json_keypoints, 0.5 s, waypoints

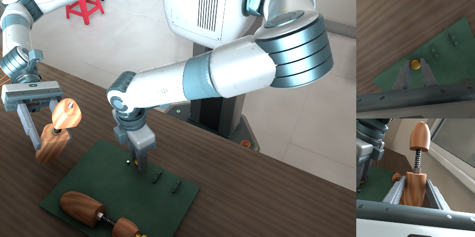R 686 -37 187, 41 89 -19, 87 -32 38, 57. L 549 88 38, 0 0 -100, 36 93 0, 27. Base. Camera 893 441 748, -56 -37 -74, -56 83 1
{"right": {"points": [636.6, -144.5, 210.0, 652.3, -25.2, 172.7, 719.2, -49.7, 201.7]}, "left": {"points": [550.0, 87.8, 158.2, 557.9, 110.1, 38.2, 540.9, 66.0, 38.2]}, "base": [0.0, 0.0, 0.000]}

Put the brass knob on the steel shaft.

{"right": {"points": [636.3, -144.3, 210.5, 656.4, -26.5, 175.2, 714.6, -47.9, 200.4]}, "left": {"points": [553.1, 91.7, 310.9, 561.5, 87.9, 190.8, 565.6, 68.3, 193.4]}}
